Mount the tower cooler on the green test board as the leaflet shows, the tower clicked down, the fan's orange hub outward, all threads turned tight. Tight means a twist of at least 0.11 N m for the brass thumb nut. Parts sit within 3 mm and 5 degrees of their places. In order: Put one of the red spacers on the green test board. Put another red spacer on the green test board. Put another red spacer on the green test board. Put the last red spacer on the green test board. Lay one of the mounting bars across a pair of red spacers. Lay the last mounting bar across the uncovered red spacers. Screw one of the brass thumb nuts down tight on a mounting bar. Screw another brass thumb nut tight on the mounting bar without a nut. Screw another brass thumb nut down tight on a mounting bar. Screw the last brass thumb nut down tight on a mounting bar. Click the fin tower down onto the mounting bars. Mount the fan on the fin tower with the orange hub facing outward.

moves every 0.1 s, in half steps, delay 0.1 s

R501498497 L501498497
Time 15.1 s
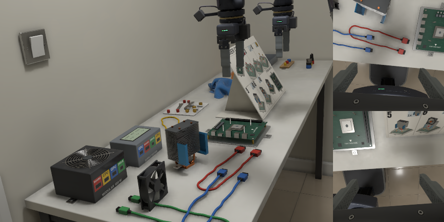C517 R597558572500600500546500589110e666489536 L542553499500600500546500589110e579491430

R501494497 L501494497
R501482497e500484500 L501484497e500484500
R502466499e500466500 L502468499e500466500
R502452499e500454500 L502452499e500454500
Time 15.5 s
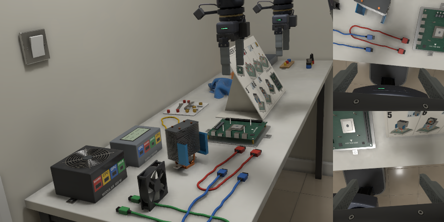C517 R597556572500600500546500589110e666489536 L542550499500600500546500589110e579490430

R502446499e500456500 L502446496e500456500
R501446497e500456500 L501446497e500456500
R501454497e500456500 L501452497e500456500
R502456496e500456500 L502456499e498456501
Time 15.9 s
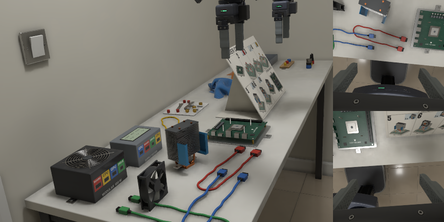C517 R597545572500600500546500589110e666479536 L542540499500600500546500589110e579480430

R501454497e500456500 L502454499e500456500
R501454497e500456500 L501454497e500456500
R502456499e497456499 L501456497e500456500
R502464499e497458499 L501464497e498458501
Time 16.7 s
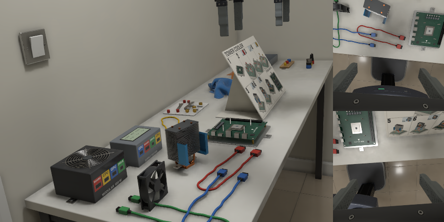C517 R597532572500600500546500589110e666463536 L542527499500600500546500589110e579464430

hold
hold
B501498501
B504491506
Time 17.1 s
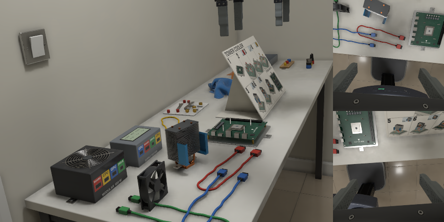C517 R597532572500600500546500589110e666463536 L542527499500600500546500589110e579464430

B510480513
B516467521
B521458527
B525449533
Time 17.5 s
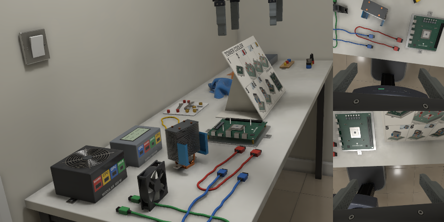C517 R592532580500600500542500591110e663463544 L540527505500600500542500591110e580464436

B527446535
B529441538
B530441539
B529443538
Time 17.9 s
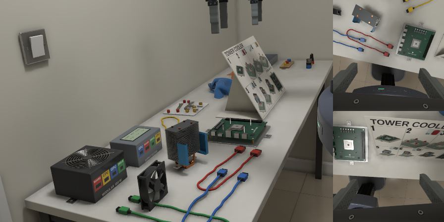C517 R580532600500600500532500595110e654463571 L536527520500600500532500595110e583464455

B527446536
B524453531
B520460526
B514470519
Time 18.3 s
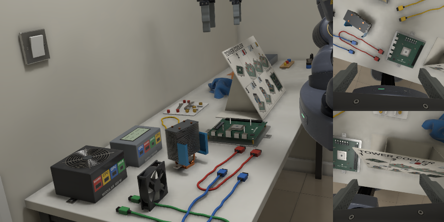C517 R565532618500600500523500597110e642463597 L530527533500600500523500597110e583464473

B509480513
hold
hold
hold
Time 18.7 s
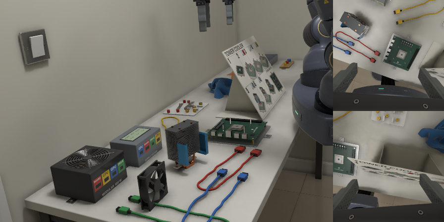C517 R561532623500600500520500598110e637463606 L528527537500600500520500598110e583464481

hold
hold
hold
hold
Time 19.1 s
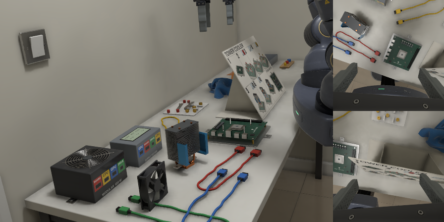C517 R561532622500600500520500598110e637463606 L528527537500600500520500598110e583464481

R501500498500500500460 L503500495
R491512498500502500460 L500502484
R479528499500506500460 L495504466
R459552503500514500460 L487510437
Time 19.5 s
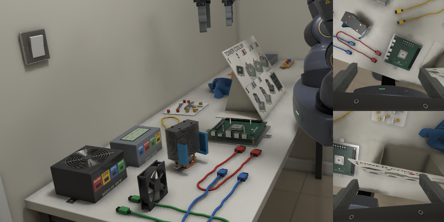C517 R560534622500600500521500598101e636463606 L528527535500600500520500598110e583464480

R443576503500518500460 L484516411
R431590504500522500460 L480518394
R427594505501522502460 L478520388
R427596505501524502472 L479520385
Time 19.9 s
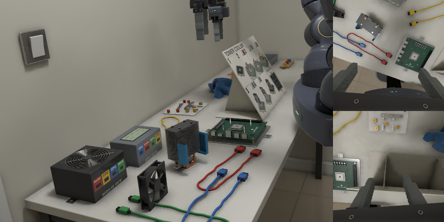C517 R547550623501600499534500594044e621465607 L524530517500600500520500598110e586463471

R427596507502524501500 L479520385
R425600508502524501500 L479520383
R425596506501522502500 L480520387
R423598506501522502500 L480520389
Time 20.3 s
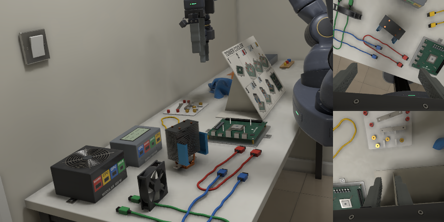C517 R531571625501600500549500587023e600472609 L519535493500600500520500598110e590463463

R423598506501524502500 L483518399
R425596506501524502500 L487512427
R427596507501524502500 L493506452
R428594509501522502500 L498502478
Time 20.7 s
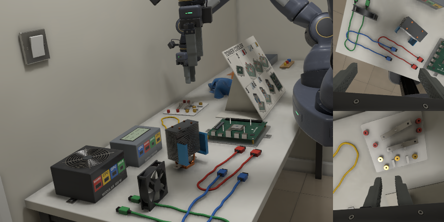C517 R515591626501600500563500578023e580486609 L515539475500600500520500598110e591464458

R434586508501520502500
R450566505501516502500
R468540503501510502500
R486516502
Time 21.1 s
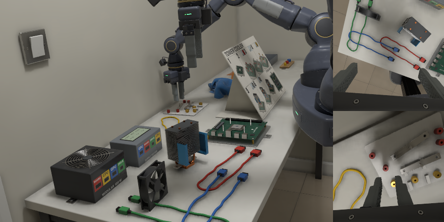C517 R503608627501600500573500569023e566504609 L515539473500600500520500598110e591464458

R496504501
hold
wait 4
R504496499 L504498499
hold
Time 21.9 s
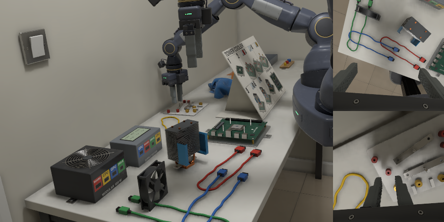C517 R502609628500600500573500568023e565507609 L515539473500600500520500598110e591464458

hold
hold
R502518499
R501538502
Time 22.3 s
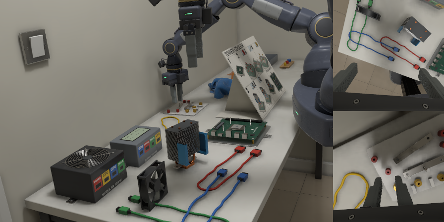C517 R502609627500600500573500568023e565506609 L515539473500600500520500598110e591464458

R501550502
R501544502
R502528499
R502508499
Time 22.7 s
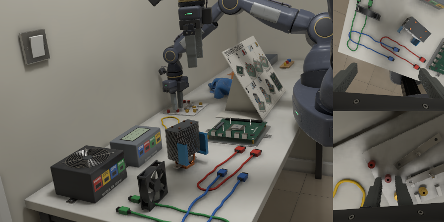C517 R502618628500600500573500568023e562512609 L515539473500600500520500598110e591464458

hold
R502498499500500500486
R502498499
hold
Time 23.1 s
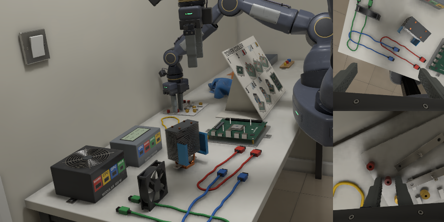C517 R502619628500600500573500568023e562513609 L515539473500600500520500598110e591464458

hold
R502498499500502500496
hold
R502498499500500500496
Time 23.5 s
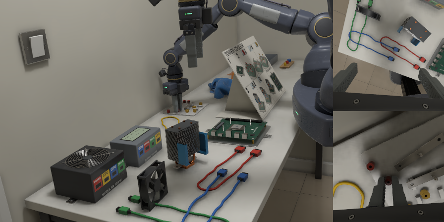C517 R502619628500600500573500568011e562513609 L515539473500600500520500598110e591464458

hold
hold
R502484501
R502464499
R505440495
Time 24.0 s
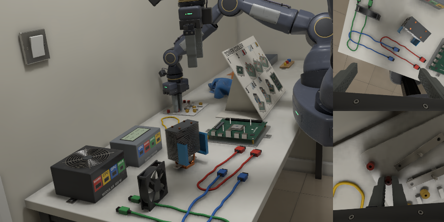C517 R502618628500600500573500568011e562512609 L515539473500600500520500598110e591464458

R510426485
R526438464
R542464439
R554484415
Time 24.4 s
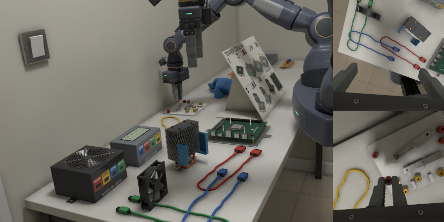C517 R504605625500600500573500568011e566502607 L515539473500600500520500598110e591464458

R560494401
R566500397
R567498397
R567498397
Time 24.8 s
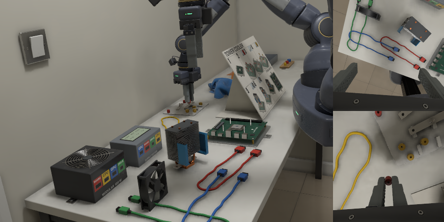C517 R516604605500600500573500568011e571490598 L515539473500600500520500598110e591464458

R567498395
R566500397
R566500397
R567498395
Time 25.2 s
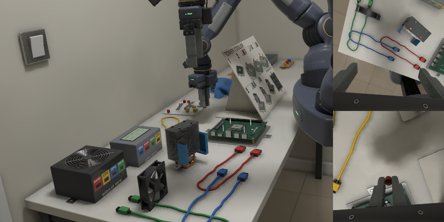C517 R529604584500600500573500568011e576482587 L515539473500600500520500598110e591464458

R566498397
R566500397
R567500397
R563500404
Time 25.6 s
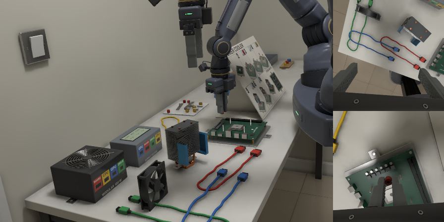C517 R543604562500600500573500568011e581477573 L515539473500600500520500598110e591464458

R560502409
R544510434
R528514457
R514510482
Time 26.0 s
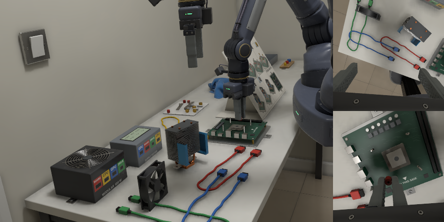C517 R554605544500600501573500568011e586476559 L515539473500600500520500598110e591464458

R507502494
hold
hold
hold
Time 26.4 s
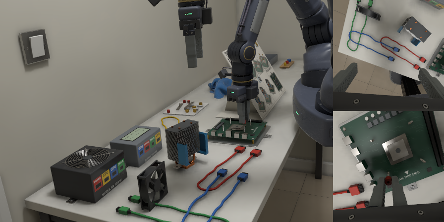C517 R556606541500600500573500568011e586477557 L515539473500600500520500598110e591464458

hold
hold
R501500502
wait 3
R502502501
R502506501
R504510501
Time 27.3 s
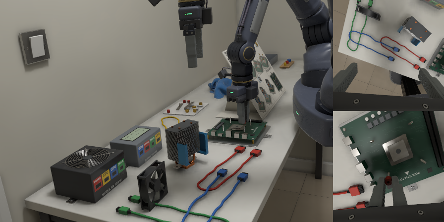C517 R555607541500600500573500568011e585477557 L515539473500600500520500598110e591464458

R504510501
R502510501
R502510501
R502510501
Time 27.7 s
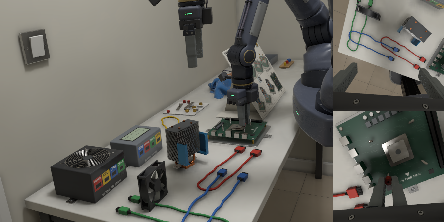C517 R556609541500600500573500568011e584478556 L515539473500600500520500598110e591464458

R502512501
R502512501
R502512501
R501510502
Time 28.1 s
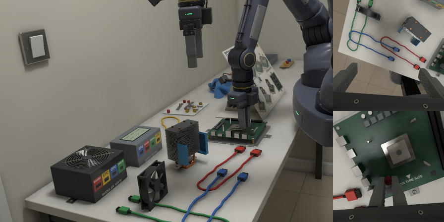C517 R556611541500600500573500568011e582480555 L515539473500600500520500598110e591464458

R501510502
R502510501
R502512501
R502510501
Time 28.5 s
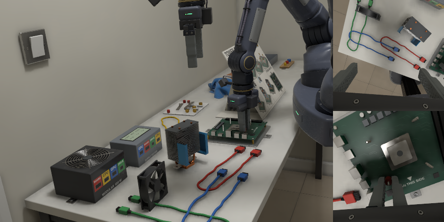C517 R556614541500600500573500568011e580482554 L515539473500600500520500598110e591464458

hold
R502498501
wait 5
R501500502500500500510
R501500502501500502508
hold
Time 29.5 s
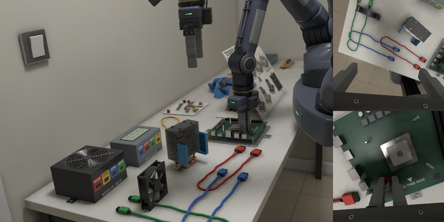C517 R556615541500600500573500568011e580482554 L515539473500600500520500598110e591464458

hold
hold
hold
R502480501
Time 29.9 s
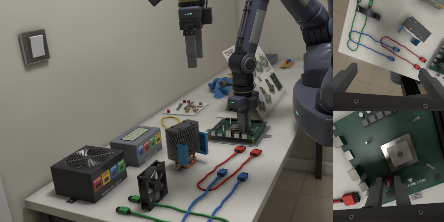C517 R556615541500600500573500568019e580482553 L515539473500600500520500598110e591464458

R501464502500500500504
R493456512500498500500
R483460527500496500500
R461474554500490500500
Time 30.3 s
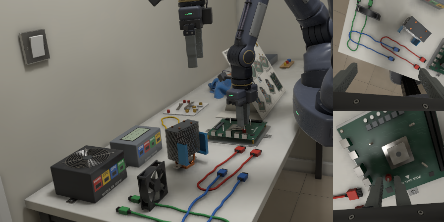C517 R555608543500600501573500569019e583479556 L515539473500600500520500598110e591464458

R442490578500486500500
R429502596500484500500
R426504601500484500500
R424502603500482500500
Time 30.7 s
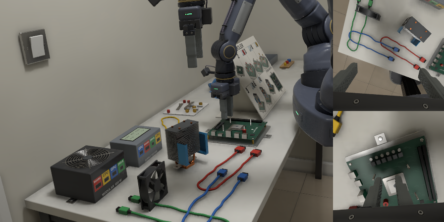C517 R542606559500600500566500575023e580479569 L515539473500600500520500598110e591464458

R424502603500482500500
R421502608500482500500
R425502607500482500500
R437502612501482502500
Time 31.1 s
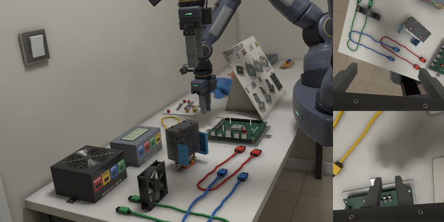C517 R525607581501600500555500583023e573485586 L515539473500600500520500598110e591464458

R451502619501482502500
R472502626501482502500
R487502628500482500500
R496502632500482500500
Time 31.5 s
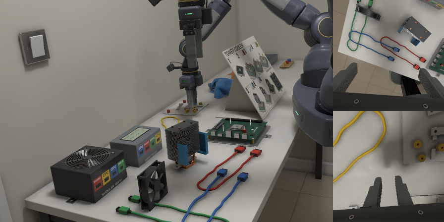C517 R516608606500600500544500590023e571492601 L515539473500600500520500598110e591464458

R499502629501482502500
R499502629501482502500
R498502629500482500500
R499502627500482500500
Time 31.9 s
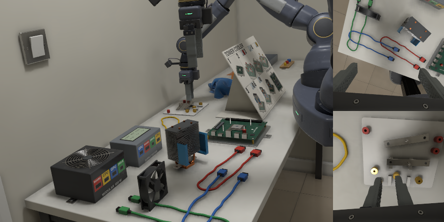C517 R516608633500600500532500595023e574498616 L515539473500600500520500598110e591464458

R500502614501484502500
R501500587502488501500
R499500558502492499500
R499500525
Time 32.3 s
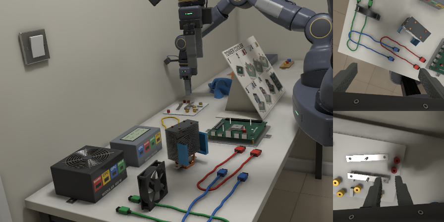C517 R515609655500600500522500598023e575507626 L515539473500600500520500598110e591464458

hold
R502498499
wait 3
R501498498
R503498495
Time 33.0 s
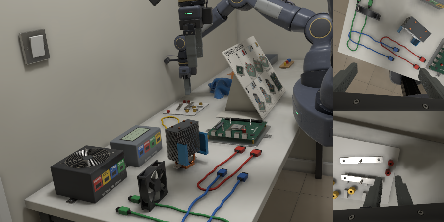C517 R515609657500600500521500598023e575509628 L515539473500600500520500598110e591464458

hold
hold
hold
R500518500
R500538500
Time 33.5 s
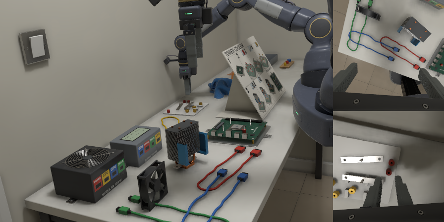C517 R515609657500600500521500598023e575509627 L515539473500600500520500598110e591464458

R500548500
R500544500
R502528499
hold
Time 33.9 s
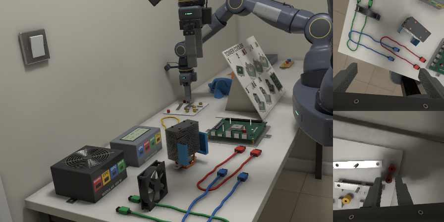C517 R515618657501600500521500598023e573515628 L515539473500600500520500598110e591464458

hold
R502498499501500502486
hold
hold
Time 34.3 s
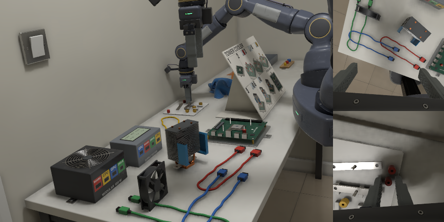C517 R515619657500600500521500598023e573515628 L515539473500600500520500598110e591464458

hold
hold
R501498498500500500496
hold
hold
